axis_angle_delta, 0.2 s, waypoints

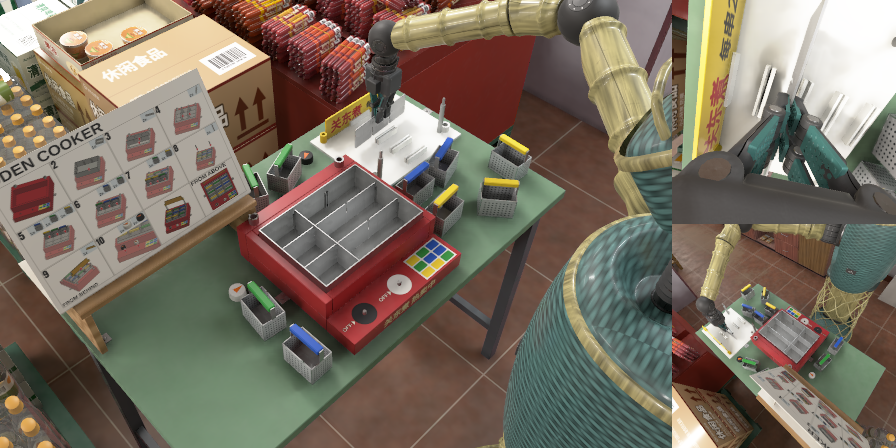R 860 -533 73, 0 0 -100, -100 8 0, 1. Base. Camera 79 664 1233, 41 -52 -75, -79 -61 0

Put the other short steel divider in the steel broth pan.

position: -0.3 0.4 4.9; gripper: 0.0
base: 0.0 0.0 0.0
